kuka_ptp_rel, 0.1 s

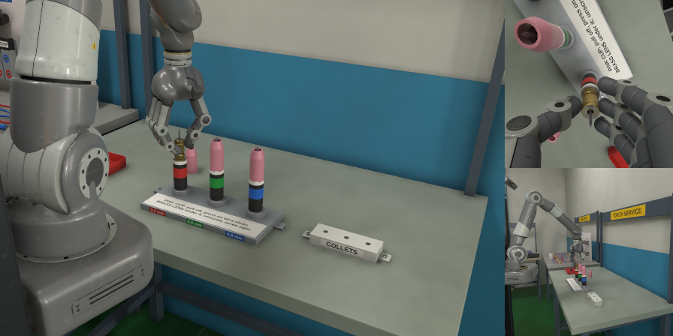R joints -24 14 3 116 -17 59 -146, 470 208 149, 0 0 -100, -93 37 0, 20, tips 0 -21 175, 30 19 178, 0 22 178, -30 19 178. Torso joints 716. Camera -243 -601 570, 70 58 -41, 65 -76 3

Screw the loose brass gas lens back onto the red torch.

PTP_REL {A1 -0.07, A2 0.04, A3 -0.22, A4 -0.04, A5 0.13, A6 0.05, A7 1.49}
GRIP(21.1)
SET_index({index_x 0.0, index_y -1.8, index_z -0.1})
SET_ring({ring_x 0.0, ring_y -1.8, ring_z -0.1})
